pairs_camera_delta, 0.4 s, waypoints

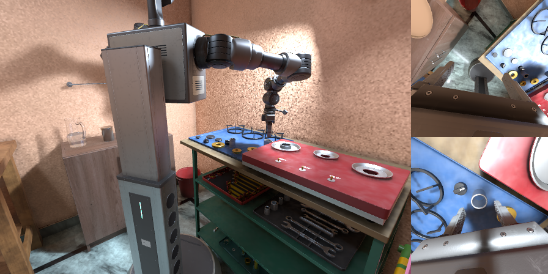R 383 -24 1155, 3 96 29, -18 29 -94, 65. L -169 -380 1372, 2 95 30, 93 9 -36, 110. Base. Camera 436, -2 -95 -30

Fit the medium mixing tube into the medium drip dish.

R: position x=+2 y=+41 z=+13 | L: position x=+0 y=+0 z=-1 | base forward=+0 left=+0 turn_left=+0.0
